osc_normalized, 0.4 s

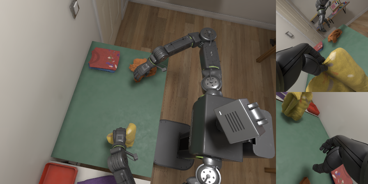R 435 -270 203, 7 6 -100, 76 64 9, 44, tips 13 11 104, 18 67 105, 3 67 105, -10 68 102, -23 70 91. L 469 93 242, 4 -23 -97, -19 95 -23, 0, tips 13 -31 104, 18 -44 106, 3 -42 107, -11 -38 103, -23 -40 92. Base. Camera 428 200 1155, 1 -36 -93, -98 -20 7

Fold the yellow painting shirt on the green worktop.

[0.000, 0.000, 0.000, 0.000, 0.000, 0.000, -0.10, 0.000, 0.000, 0.000, 0.000, 0.000, 0.000, 0.000, 0.000, 0.000, 0.000, 0.000, 0.000, 0.000, 0.000, 0.000, 0.068, 0.026, 0.125, -0.031, -0.015, 0.264, 1.00, 0.000, 0.000, 0.000, 0.000, 0.000, 0.000, 0.000, 0.000, 0.000, 0.000, 0.000, 0.000, 0.000, 0.000, 0.000, 0.000, 0.000, 0.000]
